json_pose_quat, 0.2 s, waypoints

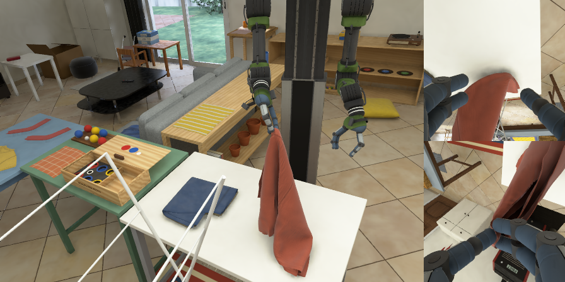R 755 -25 1286, 56 39 -73, -82 10 -57, 0, tips 0 -6 141, 12 7 144, -12 7 145. L 520 230 1083, 38 -27 -88, 58 82 0, 60, tips 0 39 145, 12 -38 146, -12 -38 146. Base. Camera 1729 155 1852, -79 -33 -52, -34 94 -9
{"right": {"position": [0.755, -0.025, 1.286], "rotation": [0.359, -0.667, 0.649, -0.069], "gripper": 0.000, "thumb": [0.000, -0.006, 0.141], "index": [0.012, 0.007, 0.144], "middle": [-0.012, 0.007, 0.145]}, "left": {"position": [0.520, 0.230, 1.083], "rotation": [0.230, 0.293, 0.925, -0.075], "gripper": 0.060, "thumb": [0.000, 0.039, 0.145], "index": [0.012, -0.038, 0.146], "middle": [-0.012, -0.038, 0.146]}, "base": [0.000, 0.000, 0.000]}

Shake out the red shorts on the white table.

{"right": {"position": [0.720, -0.036, 1.253], "rotation": [0.332, -0.671, 0.660, -0.064], "thumb": [0.000, 0.013, 0.130], "index": [0.012, -0.009, 0.136], "middle": [-0.012, -0.011, 0.135]}, "left": {"position": [0.520, 0.231, 1.083]}}
